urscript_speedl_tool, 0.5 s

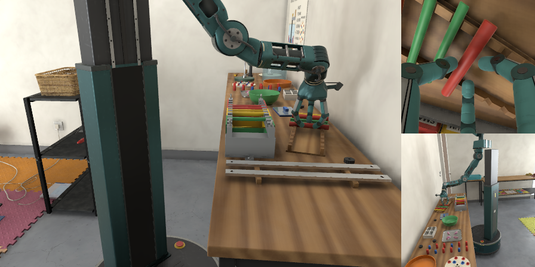R 369 311 993, 5 99 13, -35 14 -93, 33, tips 0 -25 152, 21 12 152, -21 12 152. Base. Camera 355, 0 33 94, 100 1 0

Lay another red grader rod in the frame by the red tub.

speedl(in_tool([0.000, 0.000, 0.015, 0.00, 0.00, 0.00]), a=5)
rq_move(203)
set_thumb([0.000, 0.003, 0.000])
set_index([-0.004, -0.003, 0.000])
set_middle([0.004, -0.003, 0.000])
set_base([0.000, 0.000, 0.000])
